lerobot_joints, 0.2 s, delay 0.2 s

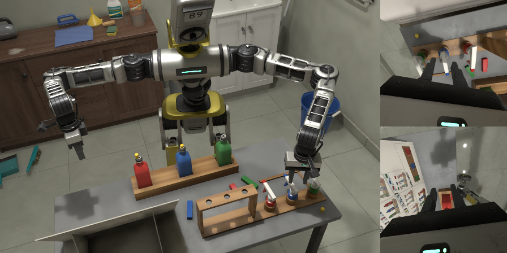R joints 86 82 -71 107 -86 105 -84, 370 -410 282, 1 0 -100, -94 -34 -1, 34. L joints 86 62 -94 93 88 -82 21, 462 343 150, 0 -1 -100, -17 -99 1, 38. Torso joints 417. Base. Camera 1196 -18 1101, -74 0 -67, 5 100 -6
{"right_j1.pos": 86.4, "right_j2.pos": 82.0, "right_j3.pos": -70.7, "right_j4.pos": 107.5, "right_j5.pos": -85.7, "right_j6.pos": 104.9, "right_j7.pos": -83.9, "right_grip.pos": 31, "left_j1.pos": 86.1, "left_j2.pos": 61.6, "left_j3.pos": -94.4, "left_j4.pos": 92.6, "left_j5.pos": 88.2, "left_j6.pos": -82.1, "left_j7.pos": 21.2, "left_grip.pos": 35, "t1.pos": 416.7, "forward.pos": 0.0, "left.pos": 0.0, "turn_left.pos": 0.0}

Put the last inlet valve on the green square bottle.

{"right_j1.pos": 86.3, "right_j2.pos": 82.1, "right_j3.pos": -70.8, "right_j4.pos": 107.5, "right_j5.pos": -85.8, "right_j6.pos": 104.6, "right_j7.pos": -84.0, "right_grip.pos": 31, "left_j1.pos": 80.2, "left_j2.pos": 58.4, "left_j3.pos": -94.0, "left_j4.pos": 69.5, "left_j5.pos": 89.3, "left_j6.pos": -76.6, "left_j7.pos": 19.1, "left_grip.pos": 36, "t1.pos": 418.2, "forward.pos": 0.0, "left.pos": 0.0, "turn_left.pos": 0.0}
